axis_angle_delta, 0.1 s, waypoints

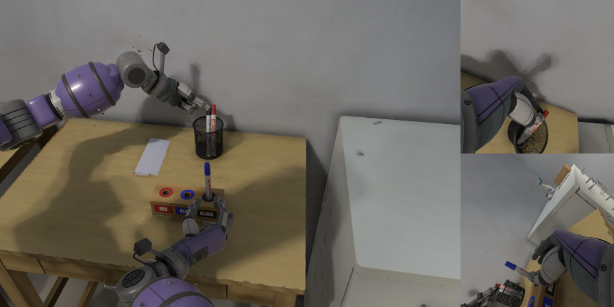R 549 48 841, 54 84 0, 84 -54 -5, 25, tips 15 27 124, 24 67 126, 6 66 125, -10 40 67. L 721 330 866, 58 -67 -46, -40 -73 56, 0, tips 15 -37 125, 16 -59 126, 6 -44 73, -10 -40 64. Base. Camera 280 -439 1428, 43 64 -63, 83 -56 0

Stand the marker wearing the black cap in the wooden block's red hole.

right position: 0.0 -0.1 0.0; rotation: -0.68 -0.53 0.50 0.2; gripper: 2.4; thumb: 0.0 0.0 0.0; index: 0.0 0.0 0.0; middle: 0.0 0.0 0.0; ring: 0.0 -0.1 0.0
left position: 0.0 0.0 1.0; rotation: 0.24 0.87 0.43 0.7; thumb: 0.0 -0.9 -0.3; index: 0.1 0.8 -0.3; middle: 0.0 0.0 -0.3; ring: 0.0 0.0 -0.3
base: 0.0 -0.1 0.0
